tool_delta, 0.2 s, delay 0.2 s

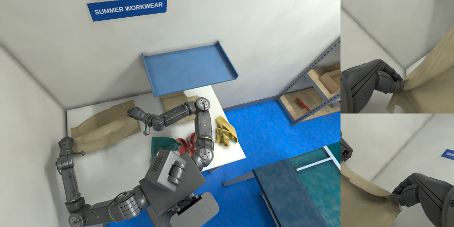R -191 963 489, -59 74 32, -65 -67 35, 0, tips 14 35 105, 18 47 107, 5 47 106, -11 39 102, -23 39 92. L -537 1054 347, -18 91 36, 41 41 -82, 0, tips 13 -33 105, 18 -45 106, 4 -44 106, -11 -39 103, -24 -40 92. Base. Camera 1214, 5 88 47, 100 -6 0

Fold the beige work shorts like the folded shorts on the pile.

R500500500t507545466i497471483m500484491r500501501l500500500 L500500500t507454467i497528484m500515491r500501499l500500500 B500500500
